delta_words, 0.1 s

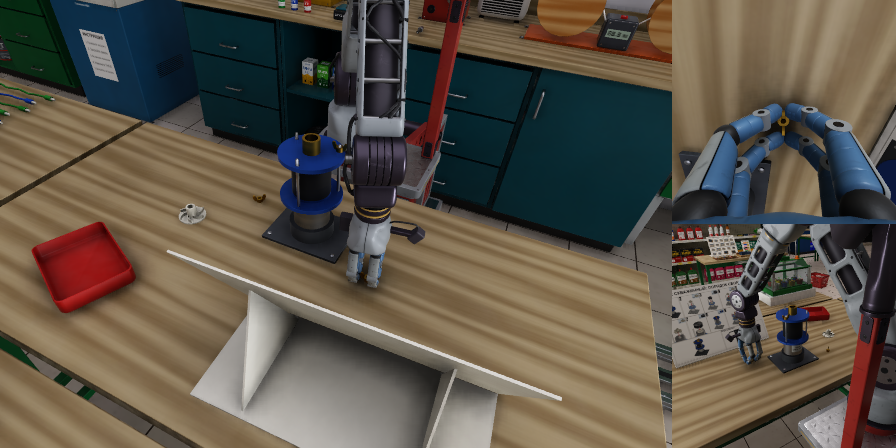R 74 594 533, 0 100 0, -27 0 -96, 2, tips 19 -9 146, 18 9 147, -18 7 146, -18 -8 146. Base. Camera 611, 2 66 75, 100 -3 0

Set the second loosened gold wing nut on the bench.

R right 0 open 6t500496499i500502499m500502499r500498499 B500500500
